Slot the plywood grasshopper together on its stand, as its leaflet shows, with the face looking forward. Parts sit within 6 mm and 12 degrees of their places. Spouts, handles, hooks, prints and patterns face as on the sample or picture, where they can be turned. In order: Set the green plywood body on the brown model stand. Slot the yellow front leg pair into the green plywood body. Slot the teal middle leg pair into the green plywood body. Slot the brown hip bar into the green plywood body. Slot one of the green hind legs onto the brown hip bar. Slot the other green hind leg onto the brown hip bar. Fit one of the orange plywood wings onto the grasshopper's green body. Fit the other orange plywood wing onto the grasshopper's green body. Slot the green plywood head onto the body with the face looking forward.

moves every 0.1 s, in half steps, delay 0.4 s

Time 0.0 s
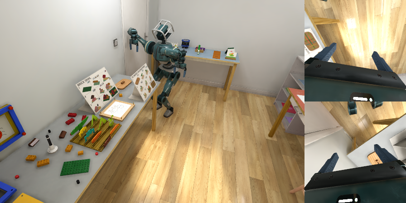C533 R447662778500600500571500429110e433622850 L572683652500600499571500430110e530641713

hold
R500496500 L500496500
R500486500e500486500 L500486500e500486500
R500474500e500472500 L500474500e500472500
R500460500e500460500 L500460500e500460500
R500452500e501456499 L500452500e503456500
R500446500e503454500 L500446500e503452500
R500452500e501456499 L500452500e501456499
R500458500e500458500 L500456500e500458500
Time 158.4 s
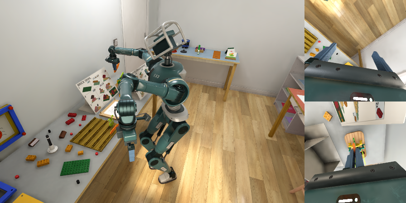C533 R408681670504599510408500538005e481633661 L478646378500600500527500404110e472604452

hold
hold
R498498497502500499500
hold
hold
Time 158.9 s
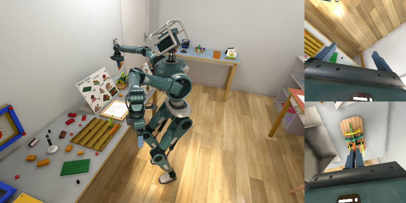C533 R416681686504599510408500538005e489633677 L485645395499600499527500404110e479604468

R501502502
hold
hold
hold
R500512503
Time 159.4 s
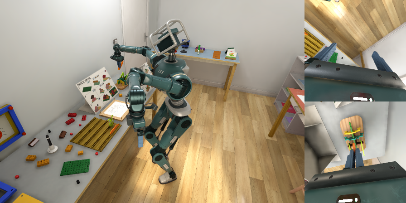C533 R416681686504599510408500539005e488633677 L485645394500600500527500404110e479604468

R499526506
R500546510
R501562514
R500572517
R499572516
R499564513
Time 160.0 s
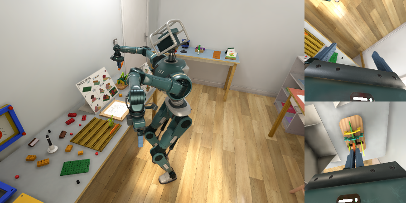C533 R416683687504599510408500538005e488633677 L485645394500600500527500404110e479604468

R500552510500500500500
R499534506
R500518500
R500506500
R500502500
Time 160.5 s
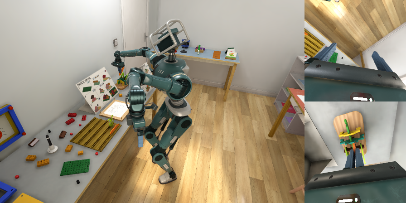C533 R416701690504599510408500538005e487635677 L485645394500600500527500404110e479604468

hold
hold
hold
hold
hold
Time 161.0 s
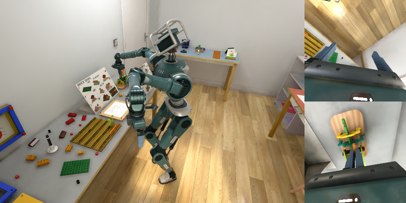C533 R416706691504599510408500539005e486635676 L485645394500600500527500404110e479604468

R499498498
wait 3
R500502500
R499504498
R499508498
R499510498
R498512501
R498512501
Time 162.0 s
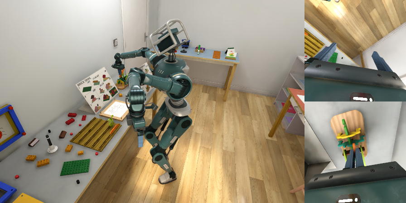C533 R416705691504599510408500539005e486635676 L485645394500600500527500404110e479604468

R500510500
R500506500
R500504500
hold
hold
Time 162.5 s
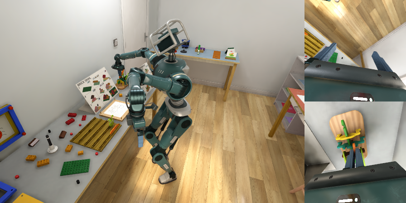C533 R415708691505599510408500539005e485635676 L485645394500600500527500404110e479604468

R498504501499500498500
R500506503499500496500
R500510503498500494500
R500514503497500492500
R500518503
R501522504
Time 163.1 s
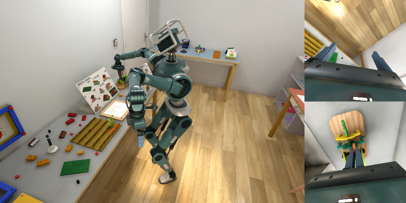C533 R415708691505599510408501539005e485635676 L485645394500600500527500404110e479604468

R501520504502500499500
R500516503
R500512503
R500510503500500500500
hold
